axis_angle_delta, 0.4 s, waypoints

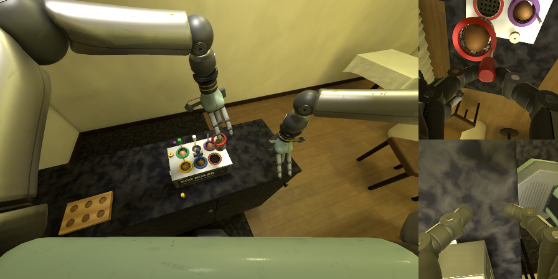R 481 -307 1038, 0 -1 -100, -98 -20 0, 34, tips 0 -27 145, 23 101 130, 0 25 147, -23 101 131. L 532 -34 1213, -6 -20 -98, 93 36 -13, 11, tips 0 14 143, 23 -78 145, 0 -15 146, -23 -78 145. Base. Head 0 52. Camera 131 -7 1613, 62 0 -79, 0 -100 0

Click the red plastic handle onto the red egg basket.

right position: 0.0 0.4 0.1; rotation: -0.97 -0.12 0.21 0.1; gripper: 3.5; thumb: 0.0 0.0 0.0; index: 0.0 0.2 -0.1; ring: 0.0 0.2 -0.2
left position: 0.6 0.7 0.5; rotation: -0.95 -0.33 0.00 29.0; gripper: 0.0; thumb: 0.0 -3.1 -1.8; index: 0.0 0.0 0.0; middle: 0.0 4.7 -3.4; ring: 0.0 0.0 0.0
base: 0.0 0.0 0.0
head: -0.1 0.0
